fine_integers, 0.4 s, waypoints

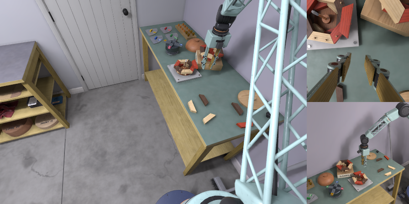R 940 -94 141, 2 0 -100, 18 -98 0, 40. Base. Camera 55 217 795, 62 6 -78, 9 -100 0
94005,-9389,14072,-31246,-2913,-264,3991,0,0,0

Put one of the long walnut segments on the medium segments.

82393,-17855,14023,-31197,-3873,49,3987,-9,14,0
